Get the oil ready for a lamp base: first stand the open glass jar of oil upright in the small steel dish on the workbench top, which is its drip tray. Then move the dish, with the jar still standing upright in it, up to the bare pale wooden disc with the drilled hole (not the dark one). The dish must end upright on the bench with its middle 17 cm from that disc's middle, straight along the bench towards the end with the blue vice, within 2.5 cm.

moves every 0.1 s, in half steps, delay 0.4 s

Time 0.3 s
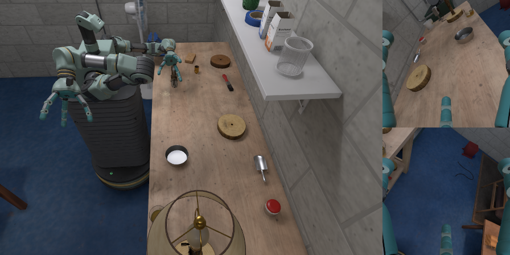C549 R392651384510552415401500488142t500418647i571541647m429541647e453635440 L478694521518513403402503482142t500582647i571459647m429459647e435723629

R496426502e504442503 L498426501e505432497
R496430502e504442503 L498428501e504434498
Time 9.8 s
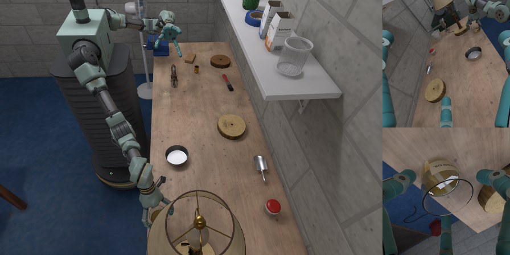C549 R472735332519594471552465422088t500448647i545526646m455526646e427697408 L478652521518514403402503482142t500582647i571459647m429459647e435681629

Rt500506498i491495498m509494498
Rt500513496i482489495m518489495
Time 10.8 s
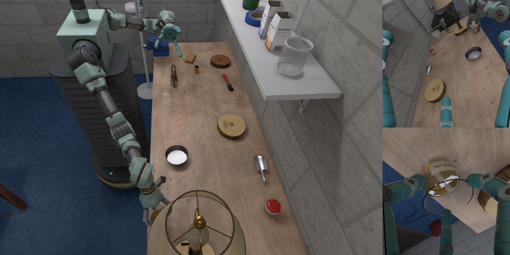C549 R472735332519594471552466422066t500459646i535520646m464521646e427697408 L478652521518514403402503482142t500582647i571459647m429459647e435681629

hold
hold
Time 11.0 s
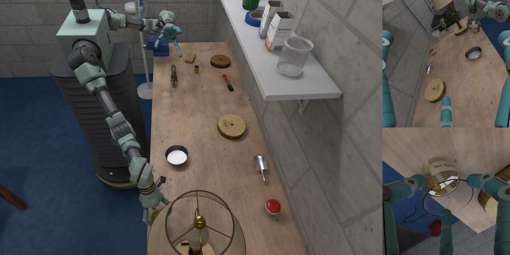C549 R472735332519594471552466422066t500459646i535520646m464521646e427697408 L478652520518514403402503482142t500582647i571459647m429459647e435681629

R497484504
R497470504
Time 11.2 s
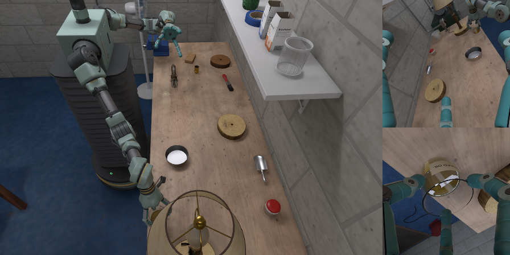C549 R472735331519594471552465422066t500459646i535520646m464521646e427697408 L478652520518514403402503482142t500582647i571459647m429459647e435681629

R498448505498498501500
R498428510e499482483
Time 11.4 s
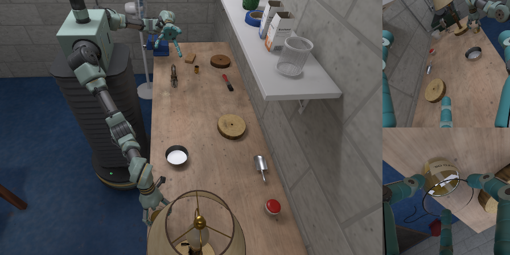C549 R472735331519594471552465422066t500459646i535520646m464521646e427697408 L478652520518514403402503482142t500582647i571459647m429459647e435681629

R503414525500494500500e494486483
R505414544500492500500i477489492e489494485
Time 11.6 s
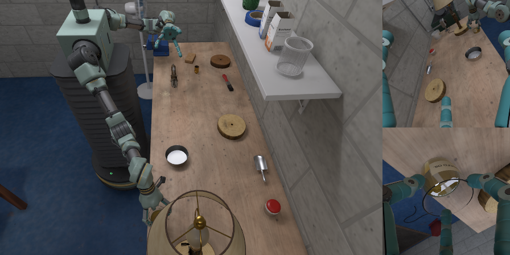C549 R472735331519594471552465422066t500459646i535520646m464521646e427697408 L478652520518514403402503482142t500582647i571459647m429459647e435681629

R511428572500486500500e483512497
R514448597500482500500e477528508
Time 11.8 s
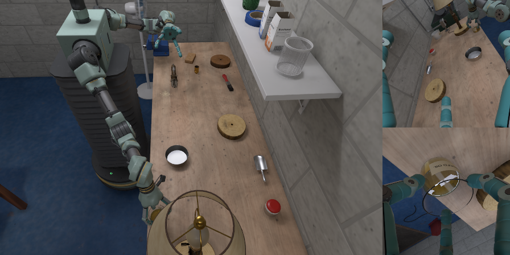C549 R472731332519594471552465422066t500459646i535520646m464521646e427697407 L478652520518514403402503482142t500582647i571459647m429459647e435681629

R520470619500478500500e470540516
R523486635502474499500e467546520
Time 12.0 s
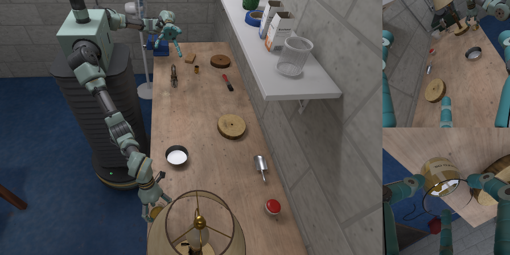C549 R472725333519594471553465423066t500459646i535520646m464521646e427696406 L478652520518514403402503482142t500582647i571459647m429459647e435681629

R525496643502472499500e465544519
R524500647502470499500e466540516
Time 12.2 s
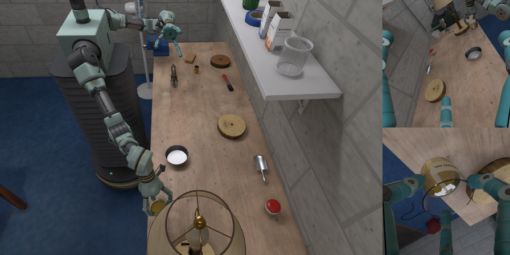C549 R473720338520594472556465425066t500459646i535520646m464521646e425696405 L478652520518514403402503482142t500582647i571459647m429459647e435681629

R524500647503470501500
R524500647503468501500
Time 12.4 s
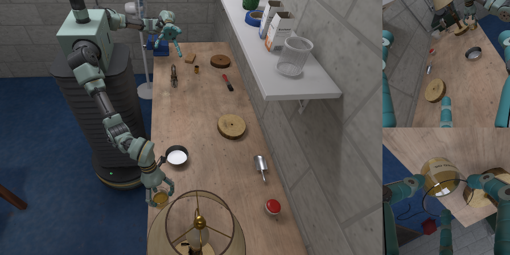C549 R475717347522594472560465428066t500459646i535520646m464520646e423699406 L478652521518514403402503482142t500582647i571459647m429459647e435681629

R524500647503470501500
R524502647502470499500e488514508
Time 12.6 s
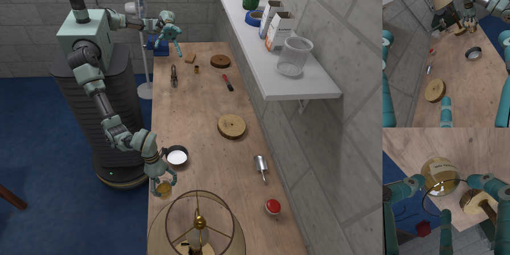C549 R478717357524594474565465433066t500459646i535520646m464520646e420703408 L478652521518514403402503482142t500582647i571459647m429459647e435681629

R524506646502474499500e495510509
R521510640502476499500e501510513
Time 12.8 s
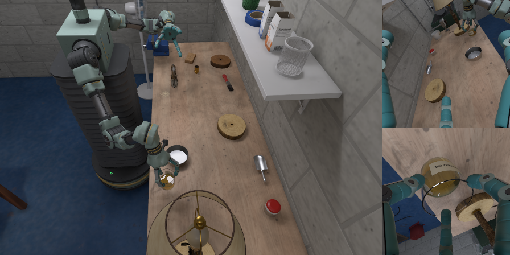C549 R480718368526594476570465438066t500459646i535520646m464520646e417706409 L478652521518514403402503482142t500582647i571459647m429459647e435681629

R518512624500480500500
R516514605500484500500
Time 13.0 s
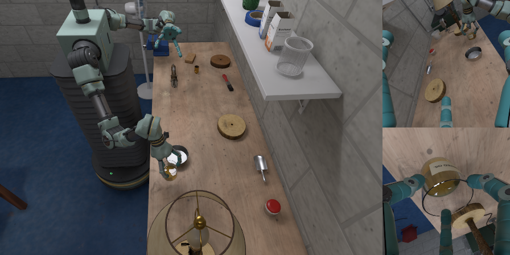C549 R482718379527594479575465444066t500459646i535520646m464520646e415707409 L478652520518514403402503482142t500582647i571459647m429459647e435681629

R513512580
R509510558
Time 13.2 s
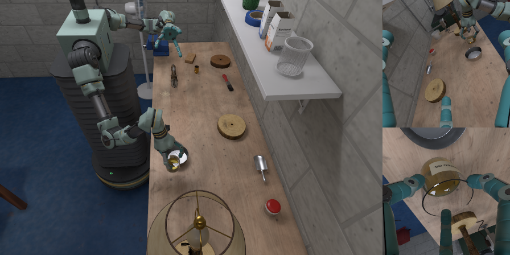C549 R484718390529594481579465449066t500459646i535520646m464520646e414708410 L478652521518514403402503482142t500582647i571459647m429459647e435681629

R503504536
R499500518502500499500
